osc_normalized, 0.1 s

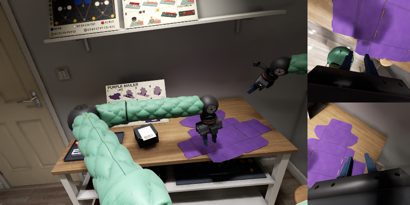R 905 -191 243, 58 27 -77, 70 -66 29, 35. L 639 87 104, 3 -9 -100, 38 -92 10, 35. Base. Camera -25 245 675, 88 12 -45, 8 -99 -11

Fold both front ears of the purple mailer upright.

[-0.097, -0.053, -0.112, 0.010, 0.176, -0.111, 0.36, 0.001, -0.002, -0.021, 0.010, 0.001, 0.000, 0.37, 0.000, 0.000, 0.000]
